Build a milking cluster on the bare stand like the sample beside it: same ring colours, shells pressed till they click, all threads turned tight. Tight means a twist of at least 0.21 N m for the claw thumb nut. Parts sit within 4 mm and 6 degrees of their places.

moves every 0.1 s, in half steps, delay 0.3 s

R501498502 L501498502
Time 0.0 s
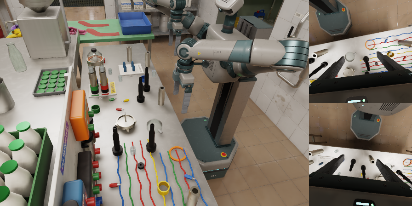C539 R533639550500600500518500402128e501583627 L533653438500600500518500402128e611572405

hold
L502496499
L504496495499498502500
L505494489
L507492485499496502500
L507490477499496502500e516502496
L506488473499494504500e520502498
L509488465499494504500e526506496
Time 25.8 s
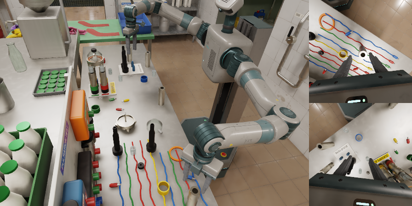C539 R469665585499600501456500410068e505605662 L543683351500600500581500441067e619630386

R607528357499478498500e457488380 L501498502
R608528358498478499500e460492371
R608528358498478499500e465494362
R608528358498476499500e470500353
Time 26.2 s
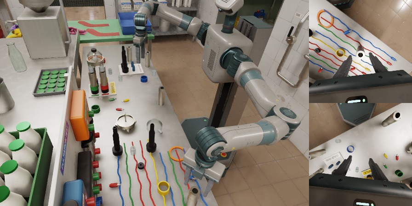C539 R486670562500600501468501405068e498603646 L543684350500600500582500443067e619630386

R605528361498476499500e478502347
R599526369498476499500e485506351
R588524383498476499500e493510360
R574528403498482499500e498512382
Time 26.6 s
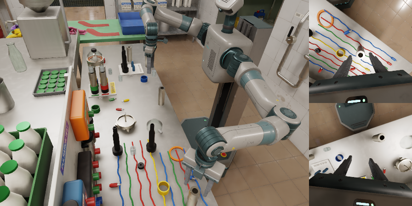C539 R503674539499600501481501402068e493602623 L543684350500600500582500443067e619630386

R559534424
R540536452
R523532473
R511522491 L501496502
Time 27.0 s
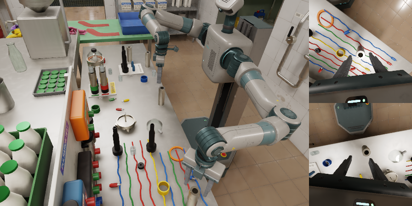C539 R515679522499600501491501400068e492603603 L543684350500600500582500443067e619630386

hold
hold
hold
hold
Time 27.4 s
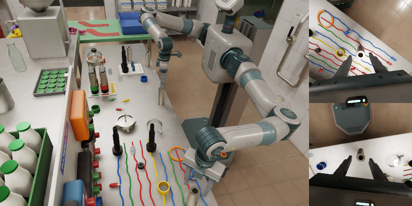C539 R518684518500600500492500400068e492605598 L543684350500600500582500443067e619630386

R501510502
R501524502
R501546502
R502562501
R501568502
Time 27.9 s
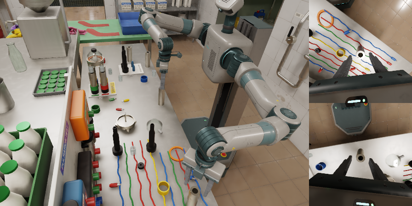C539 R518685518500600500492500400068e492606598 L543684350500600500582500443067e619630386

R501566502
R501558502
R502548501
R502536501
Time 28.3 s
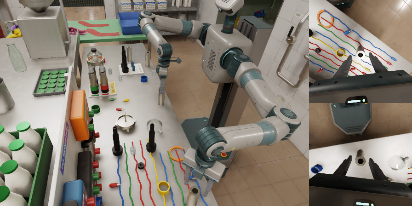C539 R518695518500600500492500400068e490613597 L543684350500600500582500443067e619630386

R501526502
hold
R501506502500500500462
hold
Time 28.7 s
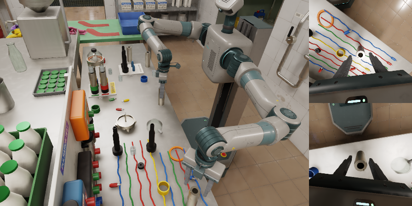C539 R518702518500600500492500400068e490618596 L543684350500600500582500443067e619630386

hold
hold
R501496502
R501482502
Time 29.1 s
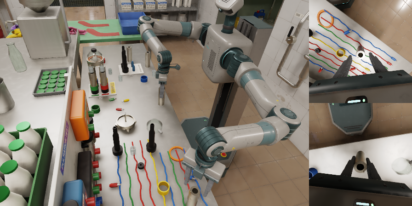C539 R518703518500600500492500400042e490618596 L543684350500600500582500443067e619630386

R501460502e503472505
R495426509e505450516
R487400521498502499500e509434532
R472400544500520500500e507436559
R457414566500542500500
